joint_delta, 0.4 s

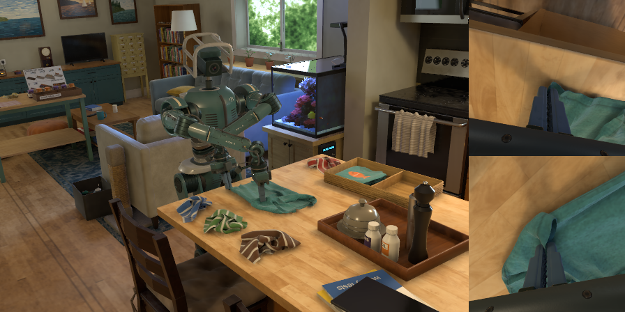R joints 98 21 -116 74 100 -66 -15, 570 -124 36, 11 1 -99, -90 42 -9, 4. L joints 101 -16 -113 92 88 -70 108, 344 -135 22, 24 4 -97, 0 100 5, 3. Torso joints 457. Base. Camera 1931 -1220 843, -77 55 -33, 59 80 -5

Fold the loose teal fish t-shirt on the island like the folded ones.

R500499501499501498499526 L500499500500500500500523 B500500500
